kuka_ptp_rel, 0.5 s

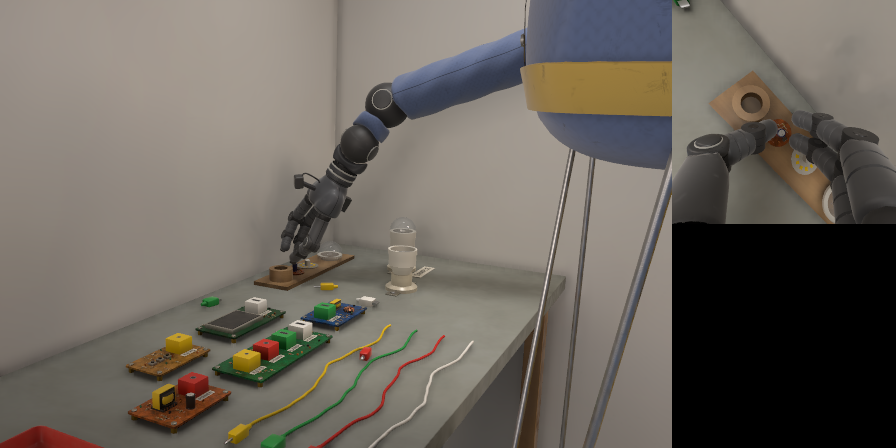R joints -4 72 -16 90 -39 -12 133, 674 -738 60, 50 5 -86, 53 -81 26, 15, tips 0 -19 177, 15 18 178, -15 18 177. Torso joints 900. Base. Camera 137 569 408, 32 -93 -20, -94 -33 2

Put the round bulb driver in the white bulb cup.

PTP_REL {A1 0.95, A2 -1.66, A3 -0.76, A4 -1.83, A5 0.32, A6 -0.11, A7 -1.91}
